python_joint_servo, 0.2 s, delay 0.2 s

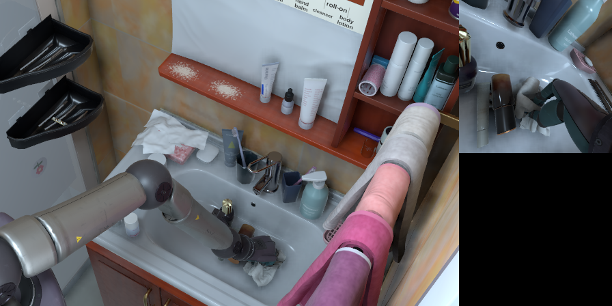R joints -11 107 -20 50 -3 -10 35, 665 3 36, 0 0 -100, 99 -15 0, 0, tips 14 36 124, 24 48 125, 6 51 126, -9 41 58, -21 40 53. Torso joints 938. Camera 113 -543 1542, 37 47 -80, 82 -57 4
arm.servo_j([-0.200, 1.864, -0.351, 0.868, -0.050, -0.182, 0.613])
arm.gripper.move(0.000)
arm.move_thumb(0.014, 0.036, 0.124)
arm.move_index(0.024, 0.048, 0.125)
arm.move_middle(0.006, 0.051, 0.126)
arm.move_ring(-0.009, 0.041, 0.058)
arm.move_little(-0.021, 0.040, 0.053)
torso.move(0.938)

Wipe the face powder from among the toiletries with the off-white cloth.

arm.servo_j([-0.202, 1.662, -0.298, 1.037, -0.109, -0.158, 0.589])
arm.move_thumb(0.021, 0.081, 0.099)
arm.move_index(0.016, 0.026, 0.113)
arm.move_middle(0.004, 0.028, 0.111)
arm.move_ring(-0.010, 0.042, 0.057)
arm.move_little(-0.021, 0.042, 0.051)
